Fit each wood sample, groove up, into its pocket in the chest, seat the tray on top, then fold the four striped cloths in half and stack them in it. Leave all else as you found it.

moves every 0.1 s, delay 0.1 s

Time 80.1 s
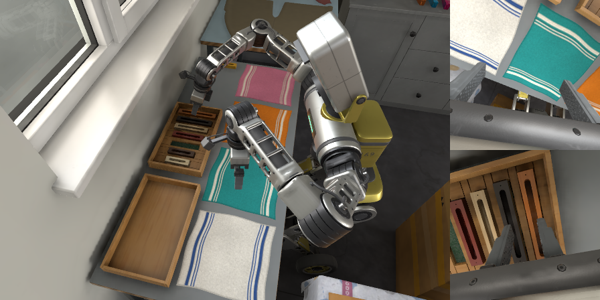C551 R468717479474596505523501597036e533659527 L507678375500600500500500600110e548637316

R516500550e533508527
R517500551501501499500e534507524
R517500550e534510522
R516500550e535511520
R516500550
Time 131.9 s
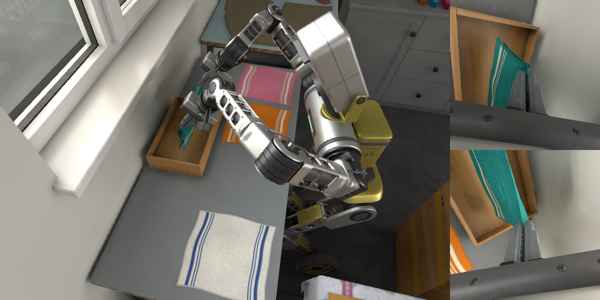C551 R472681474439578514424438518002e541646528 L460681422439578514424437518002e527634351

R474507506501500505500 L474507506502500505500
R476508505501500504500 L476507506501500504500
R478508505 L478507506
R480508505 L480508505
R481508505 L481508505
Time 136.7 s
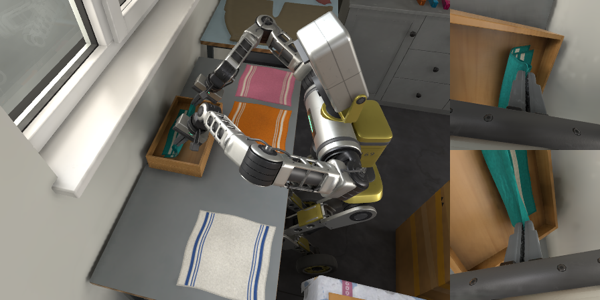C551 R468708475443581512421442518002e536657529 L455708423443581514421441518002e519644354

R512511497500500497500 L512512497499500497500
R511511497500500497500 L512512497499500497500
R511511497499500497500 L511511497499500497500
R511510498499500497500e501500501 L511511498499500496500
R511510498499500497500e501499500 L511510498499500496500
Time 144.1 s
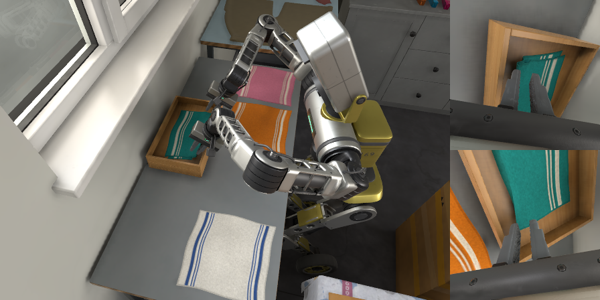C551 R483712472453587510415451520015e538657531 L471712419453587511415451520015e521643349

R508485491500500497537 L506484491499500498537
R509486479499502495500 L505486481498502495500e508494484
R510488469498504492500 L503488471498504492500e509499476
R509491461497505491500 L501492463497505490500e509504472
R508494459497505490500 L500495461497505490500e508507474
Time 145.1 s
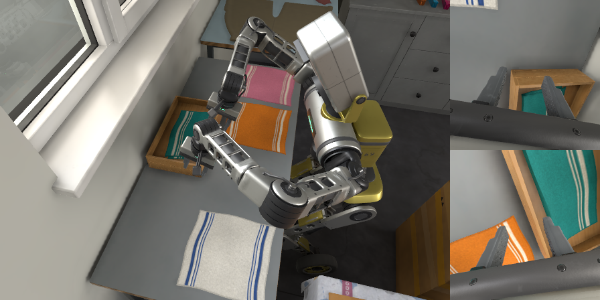C551 R491702439478597508409476534052e524646506 L472702389478597509409476534052e529644329

R494504459497504495500 L487504462497504495500
R492504459497504495500 L486505463497504495500
R492504459497504495500 L486504462497504495500
R493504459497504496500 L486504462497504495500
R493504459497504496500 L486504463497504495500
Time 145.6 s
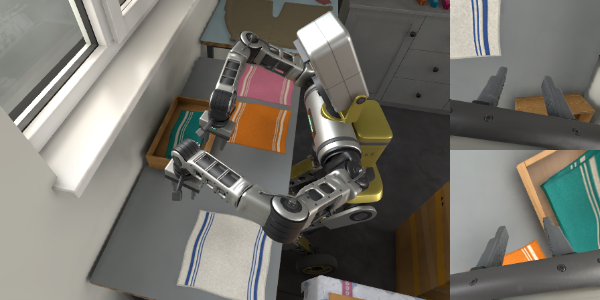C551 R488704415489599505410488543052e516649481 L465704367489599505410488542052e530651323

R493504459497504495500 L486504463497504495500e497505501
R492503460498504495500 L486504463498504495500e496504503
R493503461498504496500 L486503464498504496500
R493503463497503496500 L487504466497504496500
R495503473498502497500 L490503475498503497500
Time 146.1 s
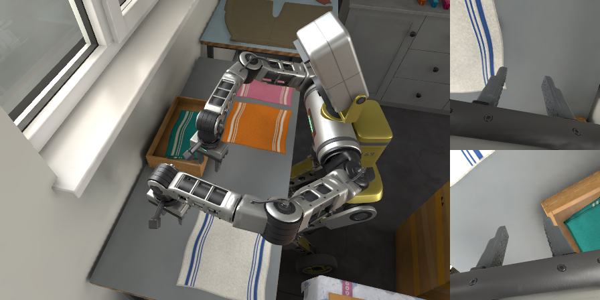C551 R485706396497600502413497549052e516654462 L459706349497600502412497548052e528653324

R496502483499502499500 L494502484499502498500
R498500492499501500500
L499500498
R499500500
hold
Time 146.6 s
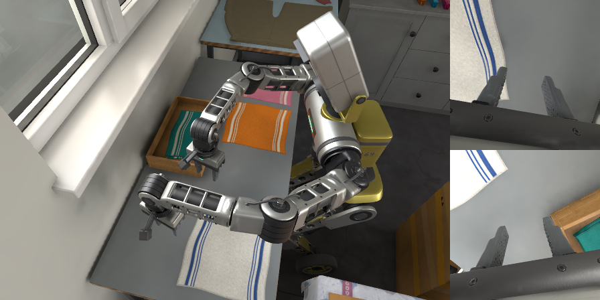C551 R483706389500600500414500551052e518657452 L456707343500600501414500551052e526655325

hold
B500500501
B498500510
B494500526
L501499499 B489500544
L502499498 B486499557
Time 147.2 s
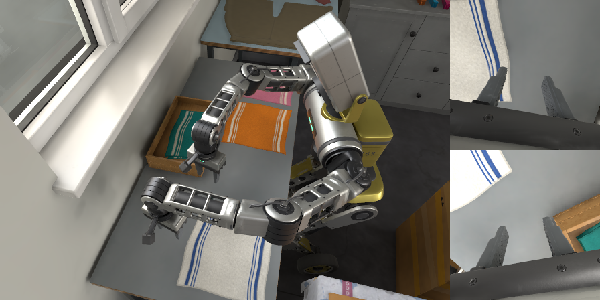C551 R486707384500600500411500546052e518657447 L462707336500600500411500546052e536655321

R501500499 B485499563
L500500499 B486499563
R500500499 B487499556
B490499543
R500500501 B494500526
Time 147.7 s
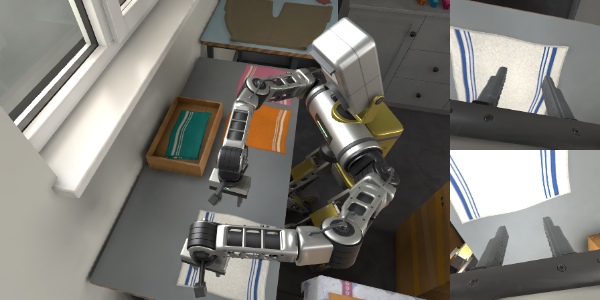C551 R503707362500600500404500528052e521657432 L489707311500600501404500527052e561655311

R499500501 L499500502
R498500501 L498500502
hold
hold
hold
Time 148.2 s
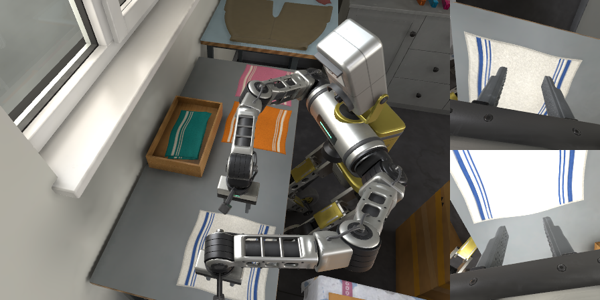C551 R507706359500600500403500523052e522657429 L495707307500600501403500523052e567655310

R500503500 L500503500
R500508500 L500508500
R500515500 L500515500
R501520500 L500520500
R501523501 L501522500
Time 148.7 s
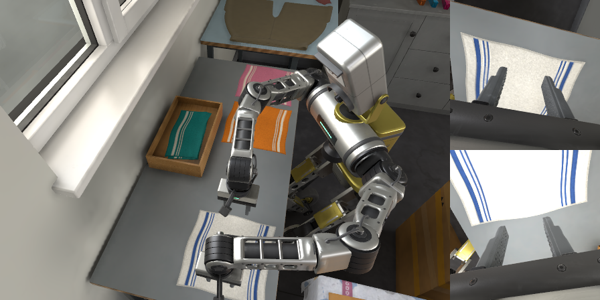C551 R507711359500600500403500523052e521658429 L495711307500600501403500523052e567656310

R500524500 L501524500
R500524500 L500524500
R501524500 L500524500
R501524500 L501523500
R501522500 L501522500499500500500
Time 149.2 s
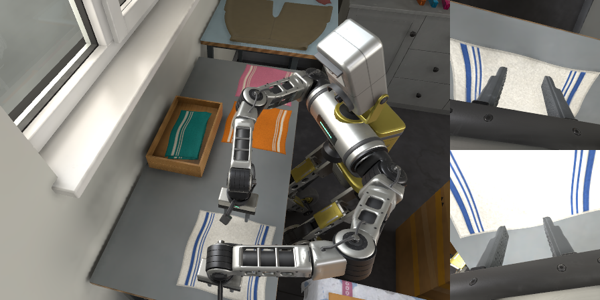C551 R508725359500600500403500523052e519666430 L496725307500600501403500523052e567663308

R501516500 L500516500
R500510501 L500511500
R500505500
hold
hold
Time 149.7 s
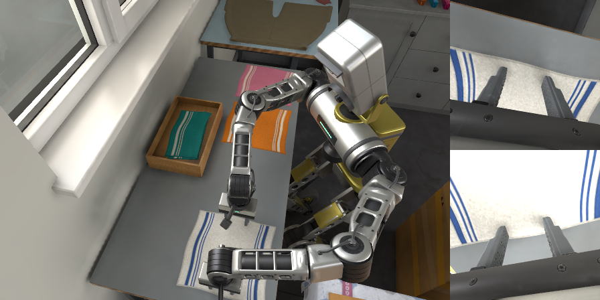C551 R508730359500600500403500523052e518668430 L496730307500600500403500523052e567665307

hold
R500501500 L500502500
R500503500 L500504500
R500505500 L500507500
R500505500 L500507500
R500504500 L500507500
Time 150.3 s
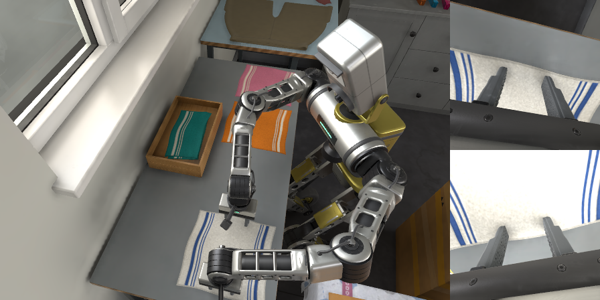C551 R508731359500600499403500523052e518669430 L496731307500600500403500523052e567665307

hold
hold
L500506500
hold
L500505500
hold
hold
R500504500501500500496 L500505500501500500496
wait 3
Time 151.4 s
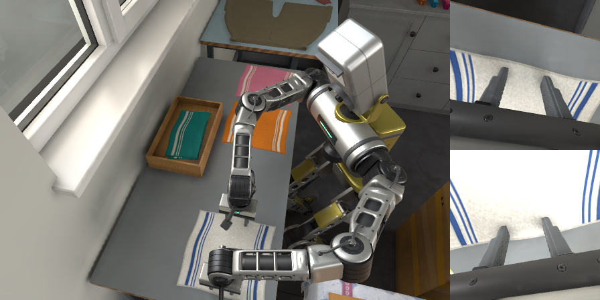C551 R508731359500600500403500523049e518669430 L496731307500600500403500523049e567665307

R499504500500500500496 L500505500500500500496
hold
hold
hold
R499504500500500500495 L500506500500500499496
hold
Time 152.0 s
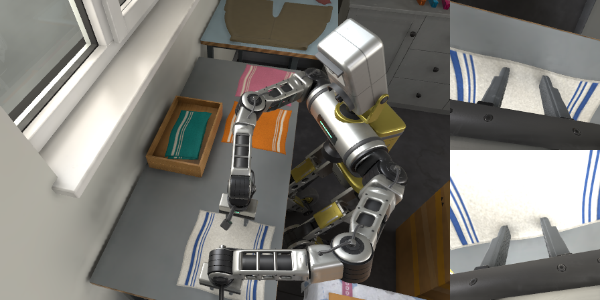C551 R508731359500600500403500523046e518669430 L496731307500600500403500523045e567665307

L499505500501500500497
hold
R499504500501500500496 L500506500500500500497
hold
hold
